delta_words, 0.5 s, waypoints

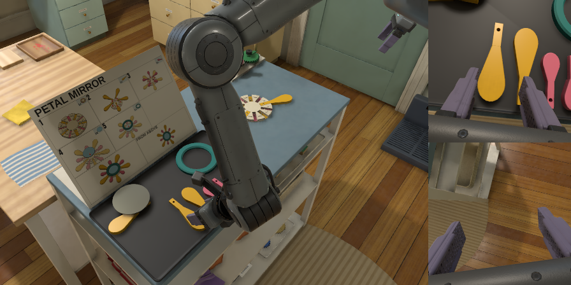R 641 677 1213, -36 93 8, 30 3 95, 94. L -29 755 508, -44 80 42, 69 0 72, 54. Base. Camera 813, 0 71 71, 100 0 0

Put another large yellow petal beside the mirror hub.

R right 0 tipaway 0 L left 5 down 4 near 6 ccw 2 B500500500
